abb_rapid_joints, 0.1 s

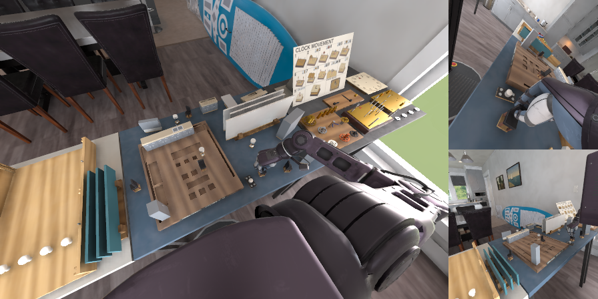R joints -33 58 13 115 93 -64 -70, 282 -281 61, 2 6 -100, 30 95 6, 2, tips 12 31 104, 20 44 105, 5 46 105, -8 33 53, -18 33 48. Torso joints 682. Base. Head -25 58. Camera 112 -32 629, 48 -22 -85, -42 -91 0
MoveAbsJ [-32.7,57.8,13.4,115.2,93.5,-63.6,-69.6], vmax, fine, tool0;
g_MoveTo 1.7;
Set_thumb [12.4,30.8,104.1];
Set_index [20.1,44.2,105.4];
Set_middle [4.8,46.0,104.7];
Set_ring [-8.5,33.5,52.9];
Set_little [-17.6,32.8,48.2];
Set_torso [682.4];
Set_base [0.0,0.0,0.0];
Set_head [-24.9,58.0];

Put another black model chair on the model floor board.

MoveAbsJ [-32.9,60.0,15.5,118.4,95.3,-65.6,-67.7], vmax, fine, tool0;
g_MoveTo 0.0;
Set_thumb [13.7,42.5,100.0];
Set_index [18.3,37.7,102.8];
Set_middle [4.5,40.9,102.1];
Set_ring [-8.5,33.5,50.9];
Set_little [-16.6,32.9,46.2];
Set_head [-24.8,58.0];
